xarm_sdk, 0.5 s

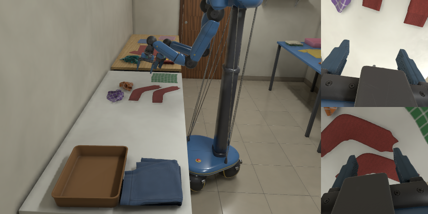R 463 -205 193, 34 0 -94, -47 -86 -17, 71. L 551 107 273, 24 4 -97, -97 2 -24, 94. Base. Camera 383 2041 950, 2 -89 -45, -100 -3 2
right.set_servo_cartesian([463.1, -205.0, 193.2, -169.7, -17.3, -31.7])
right.set_gripper_position(643)
left.set_servo_cartesian([551.1, 106.9, 273.0, -166.0, 2.6, -90.5])
left.set_gripper_position(849)
base.move(0.0, 0.0, 0.0)

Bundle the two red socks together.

right.set_servo_cartesian([463.1, -204.1, 193.4, -169.7, -17.3, -31.7])
left.set_servo_cartesian([550.9, 108.1, 273.0, -166.0, 2.6, -90.5])
base.move(5.5, -57.5, 0.0)
